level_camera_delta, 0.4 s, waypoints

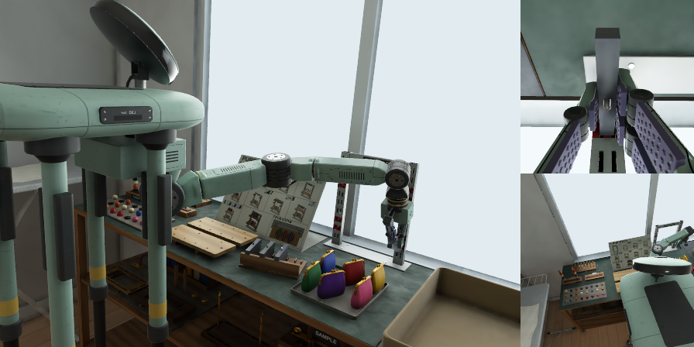R 463 471 1185, 20 94 26, -79 0 62, 13. Base. Camera 1354, 1 23 97, 100 -6 0

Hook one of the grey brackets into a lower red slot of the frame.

R500505500501500499487 B500500500
